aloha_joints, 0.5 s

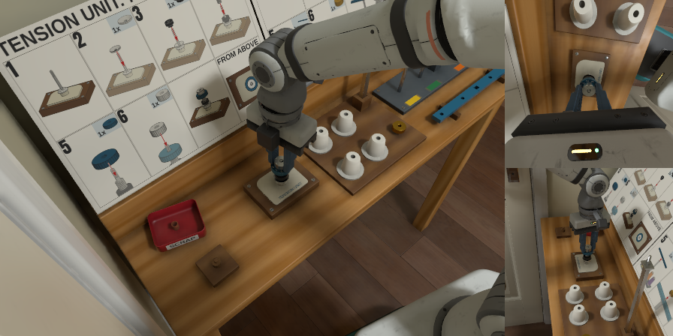R joints -24 11 115 0 55 87, 457 176 91, -1 0 -100, -89 -45 1, 24. Torso joints 323. Camera 53 379 676, 56 -21 -80, -41 -91 -6
[-0.413, 0.190, 2.001, 0.006, 0.958, 1.517, 0.22, 0.323]

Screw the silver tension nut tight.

[-0.414, 0.191, 2.001, 0.005, 0.958, 1.486, 0.14, 0.323]
